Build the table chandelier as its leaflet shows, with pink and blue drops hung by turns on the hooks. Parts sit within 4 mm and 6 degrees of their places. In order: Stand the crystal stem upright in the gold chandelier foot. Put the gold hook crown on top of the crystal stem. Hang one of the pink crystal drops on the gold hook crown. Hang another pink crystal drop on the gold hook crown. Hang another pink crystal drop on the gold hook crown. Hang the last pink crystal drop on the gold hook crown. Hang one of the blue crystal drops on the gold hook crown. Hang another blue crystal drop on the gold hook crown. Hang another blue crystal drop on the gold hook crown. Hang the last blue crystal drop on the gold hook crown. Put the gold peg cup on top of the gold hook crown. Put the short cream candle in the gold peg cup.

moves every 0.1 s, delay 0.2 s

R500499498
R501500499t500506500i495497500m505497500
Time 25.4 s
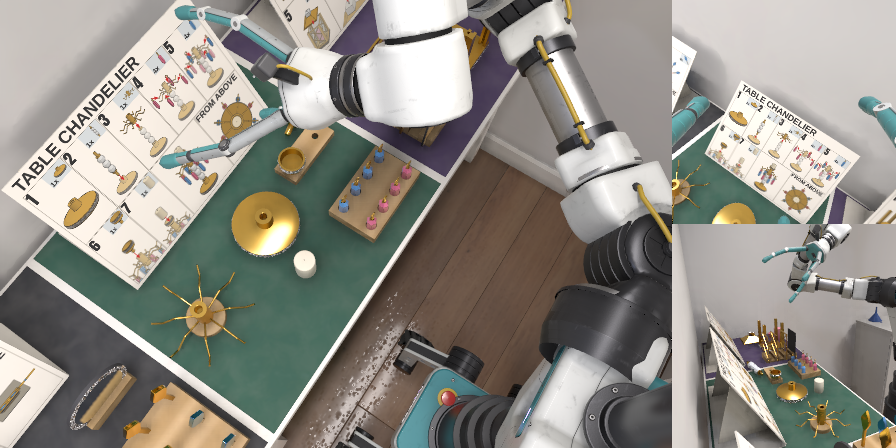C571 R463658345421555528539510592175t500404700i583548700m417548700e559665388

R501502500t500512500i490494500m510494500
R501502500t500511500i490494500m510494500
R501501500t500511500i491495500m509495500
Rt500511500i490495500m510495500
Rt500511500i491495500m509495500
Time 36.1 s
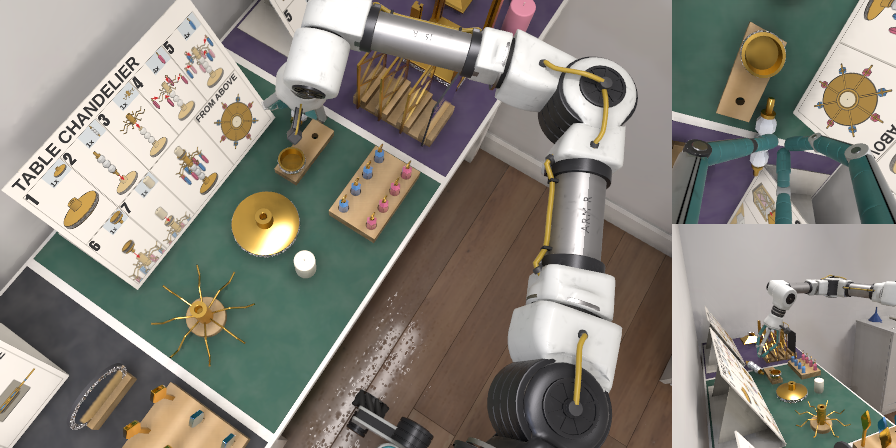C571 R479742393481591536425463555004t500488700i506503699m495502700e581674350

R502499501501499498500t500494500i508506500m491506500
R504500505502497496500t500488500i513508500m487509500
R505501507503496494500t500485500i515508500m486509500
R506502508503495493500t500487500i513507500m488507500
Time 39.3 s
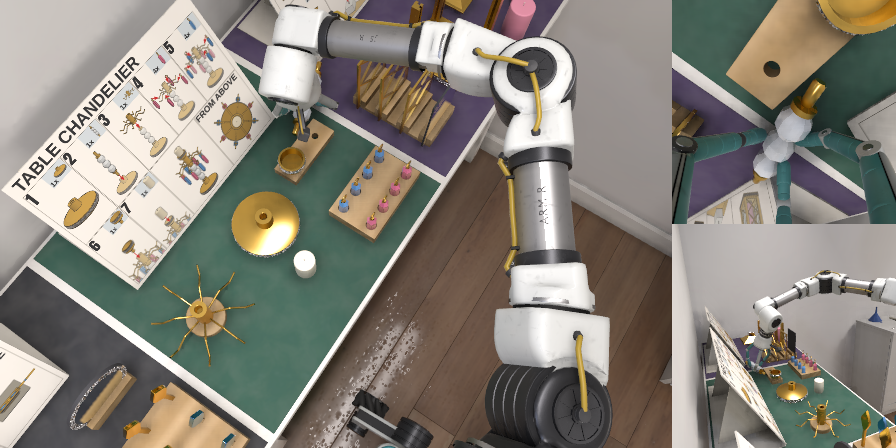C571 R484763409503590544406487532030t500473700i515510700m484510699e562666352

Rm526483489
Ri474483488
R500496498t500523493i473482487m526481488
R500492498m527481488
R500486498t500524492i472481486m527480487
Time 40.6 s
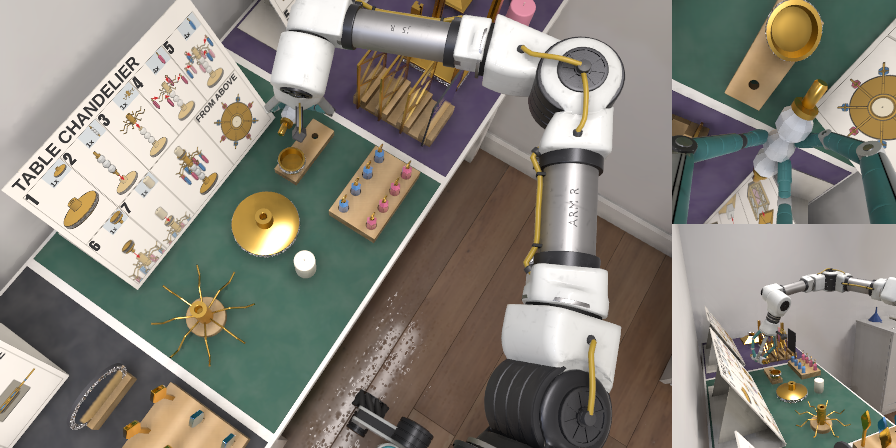C571 R480746395483591537419466548027t500475698i514510699m485509699e578665350

R491482467483518531500
R491485469482517530500
R491486470481516530500
R492487469479516529500
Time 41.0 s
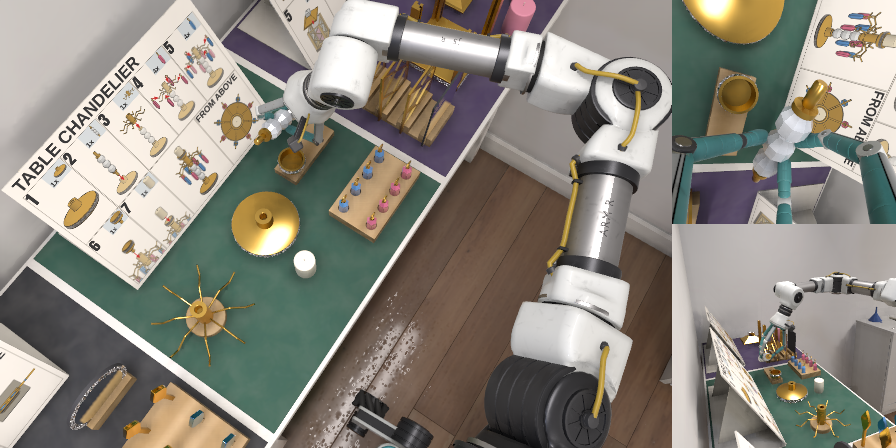C571 R474739382456586526450452572027t500474698i514510699m485509699e594672346

R493488468477515529500
R493488466476514528500
R494489463475512528500
R496489455474511527500i467476482m533476483e532522478
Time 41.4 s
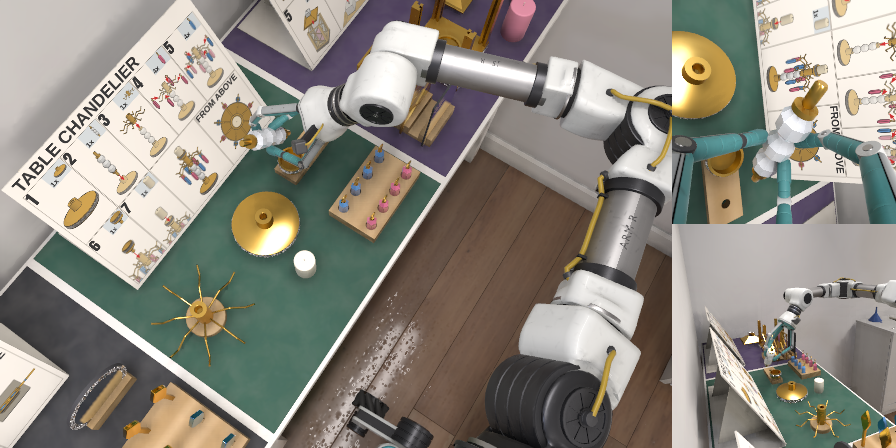C571 R469734370431571516482462591027t500474698i514510699m485509699e606680340

R499490446474509525500e533523476
R502493444477507522500e529517477
R507501452482505516500
R508506467489503510500
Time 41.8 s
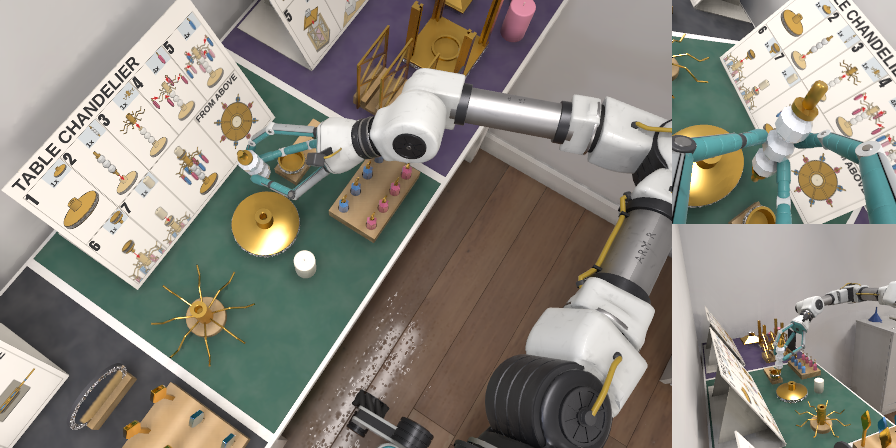C571 R467729353413550507502490599027t500474698i513509699m484508699e617687332

R505504482494501505500
R501500491i469476482
hold
hold
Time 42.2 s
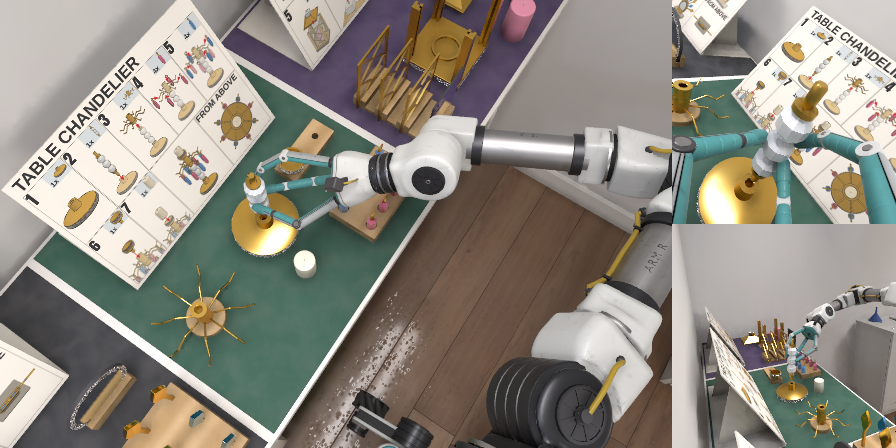C571 R469731345409542504505500600027t500474698i513509699m484508699e622689328

hold
R500499498
R500501499499500499500
R499503499498500498500i469475482m533476482
R499503499498500497500
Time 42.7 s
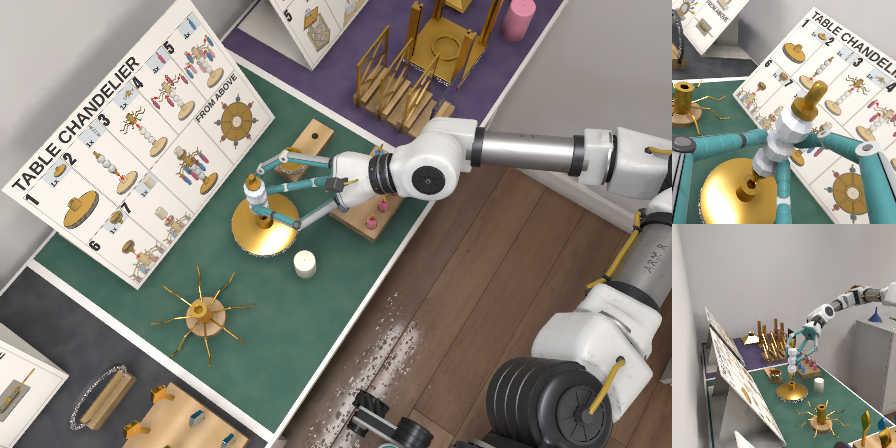C571 R469732345410543504505501600027t500474698i513509699m484508699e622689328

R499504499
R500504499499500499500e500497501
R500505498
R500505498
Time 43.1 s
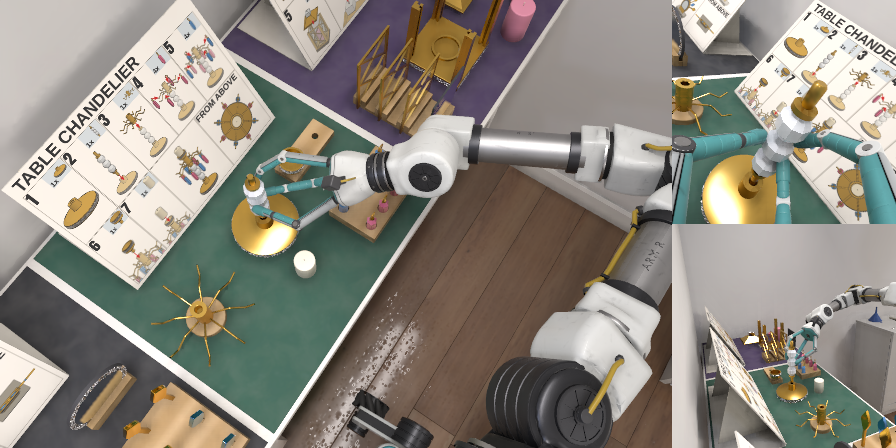C571 R469734345411545503505503600027t500474699i513509699m484508699e621688330

R500504497
R500504497
R500504497i470475483m533476483
R500504498
